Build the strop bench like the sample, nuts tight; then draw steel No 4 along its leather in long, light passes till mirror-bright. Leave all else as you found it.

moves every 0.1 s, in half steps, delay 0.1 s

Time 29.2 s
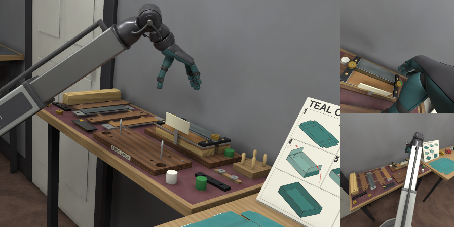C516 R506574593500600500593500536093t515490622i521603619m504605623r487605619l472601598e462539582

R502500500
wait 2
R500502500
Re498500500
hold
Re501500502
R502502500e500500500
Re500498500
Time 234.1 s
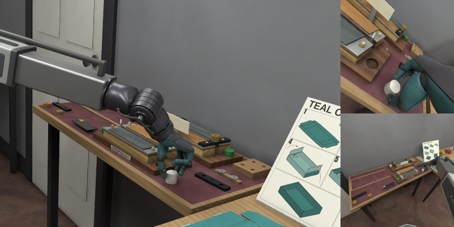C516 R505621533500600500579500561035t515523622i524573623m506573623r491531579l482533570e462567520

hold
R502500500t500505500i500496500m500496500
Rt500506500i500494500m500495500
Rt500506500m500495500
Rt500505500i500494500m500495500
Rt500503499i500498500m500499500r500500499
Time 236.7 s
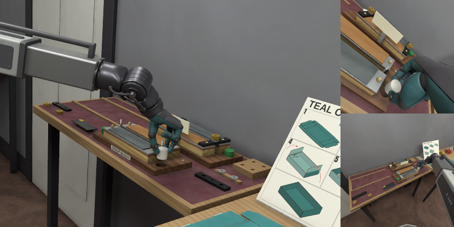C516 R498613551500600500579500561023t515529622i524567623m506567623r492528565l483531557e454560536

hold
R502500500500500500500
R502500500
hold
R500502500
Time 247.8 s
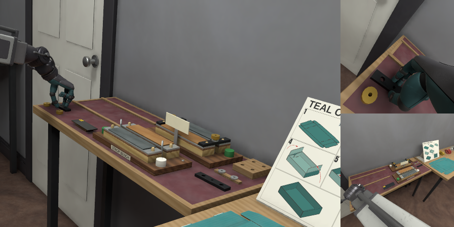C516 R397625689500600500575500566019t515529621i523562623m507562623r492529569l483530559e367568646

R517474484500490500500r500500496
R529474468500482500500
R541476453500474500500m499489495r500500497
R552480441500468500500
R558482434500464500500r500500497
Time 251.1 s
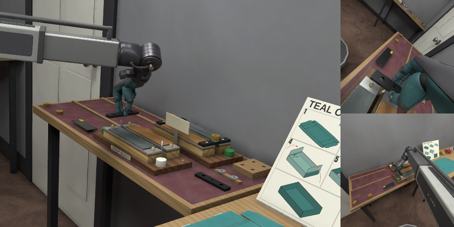C516 R463604611500600500439500579019t515529621i523562623m507562623r492528565l483531557e459552587

hold
hold
R501500496
R500502492
R499504489
R499504489500502500500
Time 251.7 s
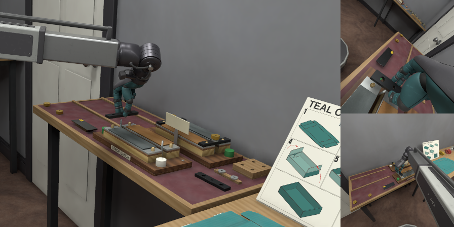C516 R463604610500600500439500579019t515529621i523562623m507562623r492528565l483531557e459552586

R501504490
R500506492
R500508494502500500500
R501508496
hold
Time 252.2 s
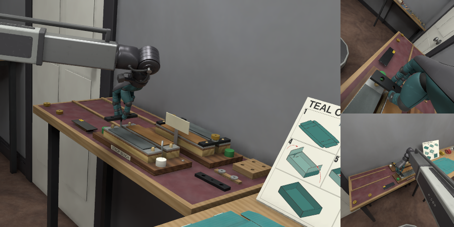C516 R463606609500600501440499580019t515529621i523562623m507562623r492528565l483531557e458554584

R502502500
R502502500
R500504500
hold
R500502500
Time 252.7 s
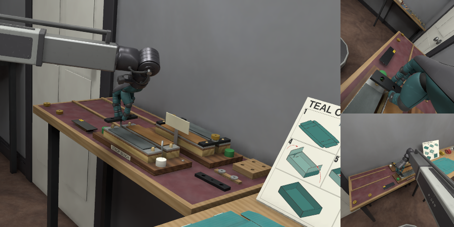C516 R463607609500600501440499580019t515529621i523562623m507562623r492528565l483531557e458555584

R500504498
R502506499
R502508500
R502510500t503522492
R500510500
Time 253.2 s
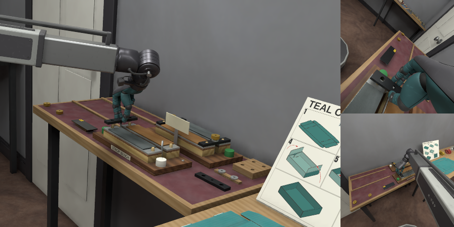C516 R463609609500600501440499580019t515529621i523562623m507562623r492528565l483531557e458556584

R500506500
R500504500
R502504500
R502504500
R502502499500498500500
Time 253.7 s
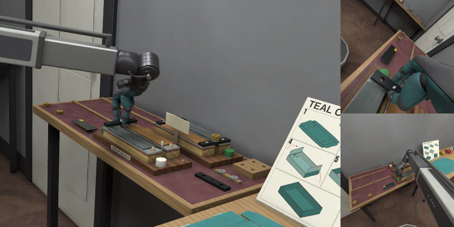C516 R463611609500600501440499580019t516528621i523562623m507562622r492528565l483531557e458558584

R500502498
hold
R500502500500504500500
R500502498500506500500
R500504498
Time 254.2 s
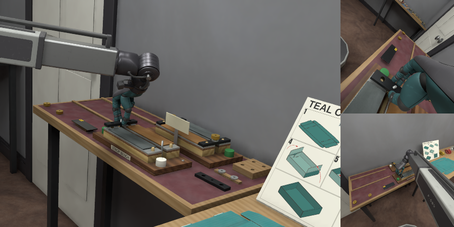C516 R463611609500600501441499580019t515529621i523562623m507562623r492528565l483531557e458558584

R500506500500500500500
R500506500500498500500
R500506500500498500500
R502506500
hold
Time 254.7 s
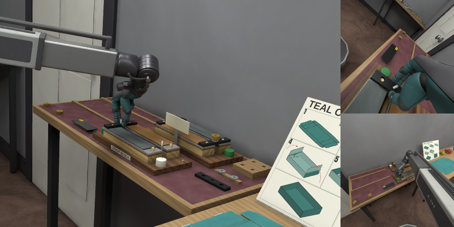C516 R463613609500600501440499580019t515528621i523562623m507562622r492528565l483531557e458560584

R500504500
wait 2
Rt502518494i499492498m499491496
Rt501507498i500497499m500497498r500500499
Rt500499500i500501500m500501500r500500501l501500500
Rr499500500l499500500
Ri500501500m500501500r500500499l499500500
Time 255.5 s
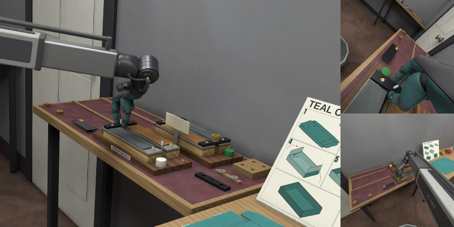C516 R463613609500600501440499580022t515526622i524563623m507564622r492528565l483531556e458560584

Rt500499500i500501500m500501500r500500499l500500501
R502500499t500498500i500502500m500502500l501500500
hold
Rt500499500i500502500m500502500r500500501l500500502
Rt500501500i500503500m500503500r500500505l500500506
R502498499t500502500r499502509l500499507
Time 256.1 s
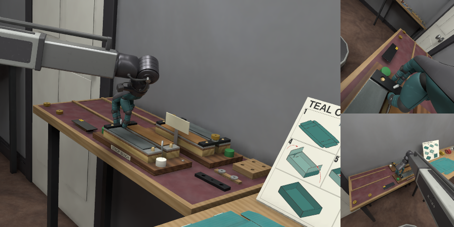C516 R463613609500600501440499580027t515525622i524566623m507567622r492528567l482530558e458560584

R500488498l500501507
R500476500r500501505l500501504
R500466500r500501503l500501503
R502458500r500501503l500501502
R500458500r500501503l500501505
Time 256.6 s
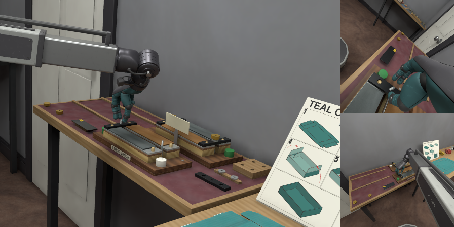C516 R463606609500600501440499580027t515526622i524568623m507568623r491531576l482531566e458554584

R500464500l500501505
R502480500i500501500
R502494500
hold
hold
B500498500
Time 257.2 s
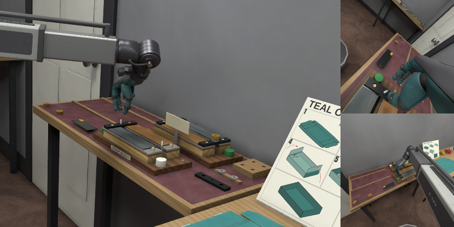C516 R463601609500600501440499580027t515526622i524569623m507568623r492531578l482532570e458550584

B501490500
B502479500
B503467500
B503457501
B504449501
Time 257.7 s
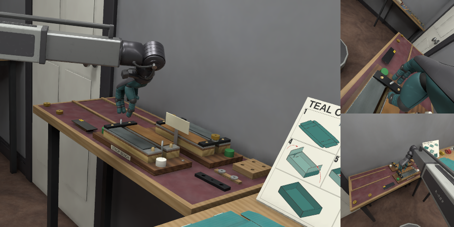C516 R469601597500600501440499580027t515526622i524569623m507568623r492531578l482532570e464550572

B504442501
B505437501
B505435501
B505434501
B505436501
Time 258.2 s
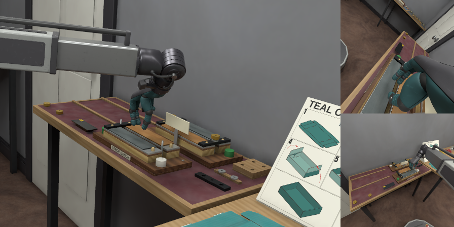C516 R485601564500600501440499580027t515526622i524569623m507568623r492531578l482532570e479550542

B505440500
B504447500
B503454501
B503464501
B502476500
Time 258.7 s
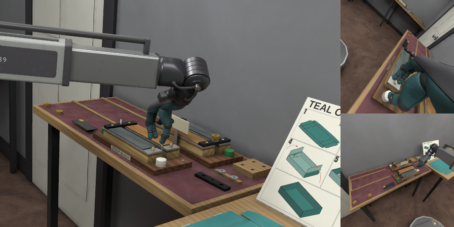C516 R495601543500600501439499580027t515526622i524569623m507568623r492531578l482532570e491550518

B501488500
hold
hold
hold
hold
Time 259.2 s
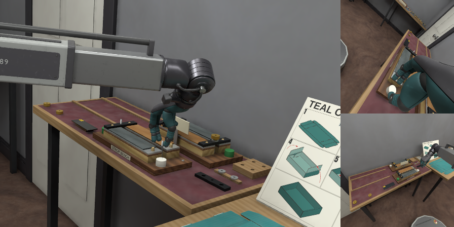C516 R496601541500600501439499580027t515526622i524569623m507568623r492531578l482532570e492550516

R502500499500502500500t500499500i500501500m500502500
R513504499500514500500
R523508498500526500500
R536512495500538500500
R545516495500550500500
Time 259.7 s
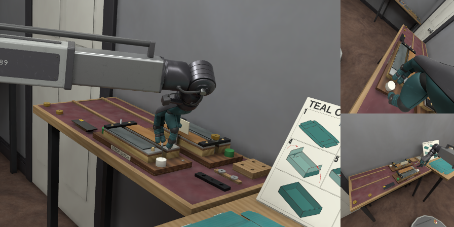C516 R501603540500600501454499589029t515526622i524570623m507570623r492531578l482532570e493551513

R551518494500558500500
R555518495500564500500
R557520494500566500500
R557520494500566498500
R557520494499568498500
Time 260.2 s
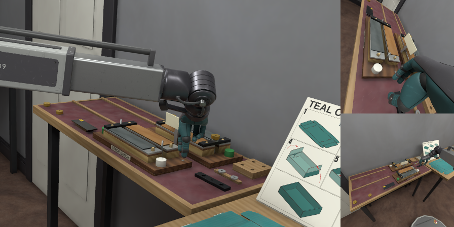C516 R515608539499600500511500599029t515526622i524570623m507570623r492531578l482532570e492555507

R557520494499568498500
R557520494500566498500
R553518495500562498500
R546514497500552498500
R538512497499542498500
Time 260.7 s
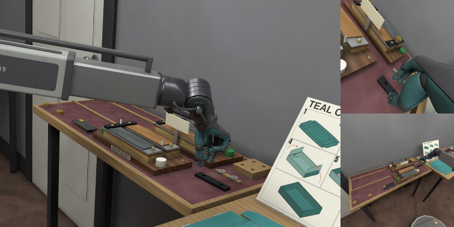C516 R529613538499600501563500578029t515526622i524570623m507570623r492531578l482532570e491559510

R528510497498532500500
R519506499500522500500
R510504501500512498500
hold
hold
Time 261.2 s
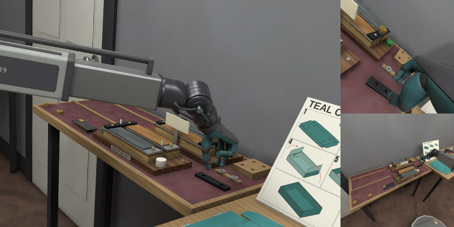C516 R534614537500600500576500565029t515526622i524570623m507570623r492531578l482532570e491561512

hold
R500516498
R500532498
R500540498
R500542498
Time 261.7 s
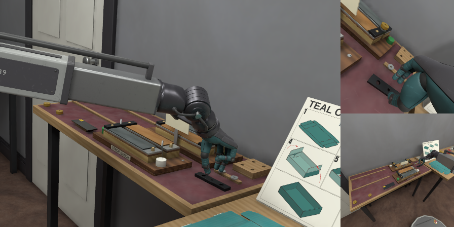C516 R534620537500600500576500565029t515526622i524570623m507570623r492531578l482532570e491565512

R500536498
R502524500
R502512500
R500504500
hold
Rt500502500i500498500m500497500
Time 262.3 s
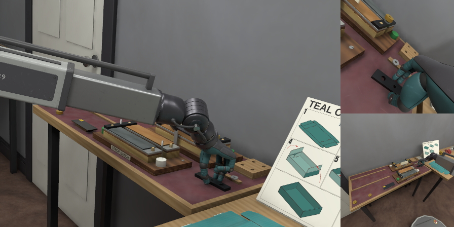C516 R534625537500600500576500565029t515526621i524570623m507570623r492531578l482532570e491570512

Rt500504500i500495500m500494500
Rt500504501i500492500m500494501
Ri500497500m500496500
Rt500504500i500496500m500495500
Rt501505499m500497499
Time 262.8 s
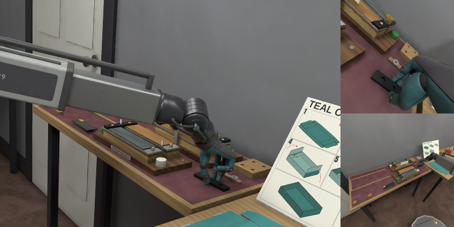C516 R534625537500600500576500565022t515527623i524564623m507564623r492531578l482532570e491570512

Rt502514495i499493498m499494497r500499496l501500498
R502504500500500500500t503522491i498490497m499491495l501499496
R502504500t503523491i498490497m499490496r500499496l502499496
Ri498489497m500489496r500499496l502499496
Ri499488497r500499496l502500496
Rr500499496l501499496
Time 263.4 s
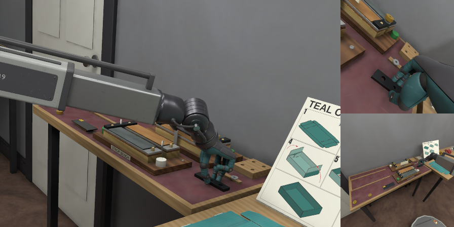C516 R534625537500600500576500565019t515529621i523563623m507563623r492530574l483531565e491570512

Rt502522492r500499496l501499496
R500496500500502500500r500499496l500500497
R498486501500504500500r500499496
R493478504500510500500i498489497r500499496l500501498
R487476509500518500500r500499496
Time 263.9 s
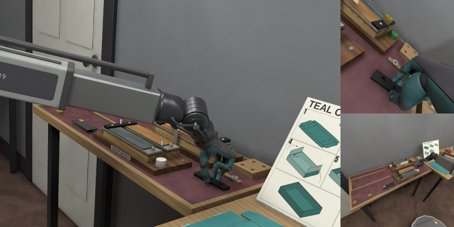C516 R533623537500600500577500563019t515529622i524563623m507563623r492528568l483530559e489568513

R482476514500524500500
R477478517500530500500r500500497l500500499
R473482516500534500500
R473484518500536500500
R473484518500538500500
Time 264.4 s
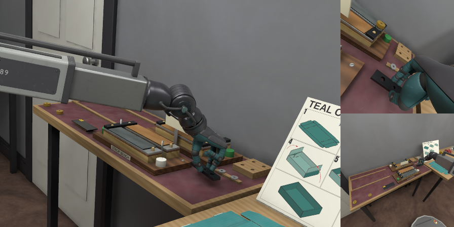C516 R527618541500600500591500541019t515529622i524563623m507563623r492528565l483531557e478563521

R472484520500538500500
R472482520500536500500
R473482518500538502500
R471484517500538502500
R471484517500538500500
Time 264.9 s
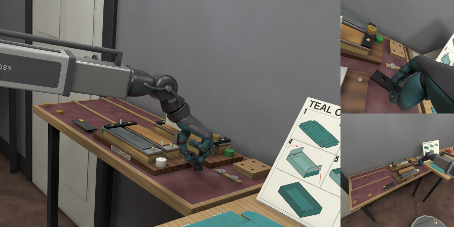C516 R519613546500600500600500507019t515529622i524563623m507563623r492528565l483531557e468559533

R473484518500538500500
R473484518500538500500
R473484518500536500500
R473484518500536502500
R473484518500538502500
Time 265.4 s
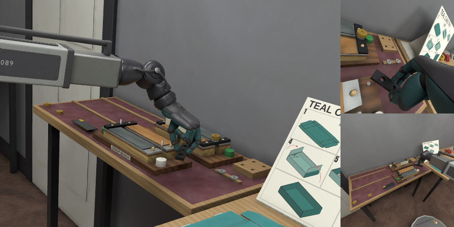C516 R511608551500600500595500469019t515529622i524563623m507563623r492528565l483531557e461555545

R473482518500538500500
R473484518500538500500
R473484518500536502500
R475484518500536502500
R475486518500536502500
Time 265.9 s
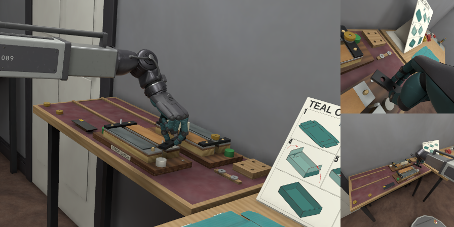C516 R504604556500600500581499441019t515529622i524563623m507563623r492528565l483531557e458552557

R478490515500532502500
R480494513500526500500
R485502509502520500500
R492512506501514502500
R498514501500508502500t504522492r500501498
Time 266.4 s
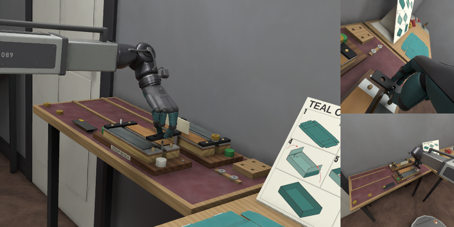C516 R498603560501600500563500422019t515529622i524563623m507563623r492528565l483531557e457551564

hold
hold
hold
hold
R502500500
R501502504
